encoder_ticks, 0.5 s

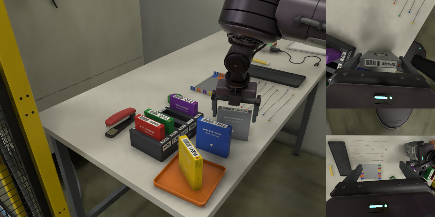R joints 146 41 -130 108 -80 38 146, 455 -232 308, 0 0 -100, 0 100 0, 110. L joints 102 13 -116 92 -54 10 -84, 485 -29 83, 5 -20 -98, -96 -26 1, 110. Torso joints 716. Camera 239 697 550, 50 -70 -51, -82 -56 -4
3710,2510,566,3271,1142,2479,3704,110,3209,2197,729,3097,1432,2161,1095,110,716

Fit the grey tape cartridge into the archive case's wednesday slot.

3710,2510,566,3272,1142,2479,3704,110,3204,2196,725,3100,1438,2148,1095,70,716
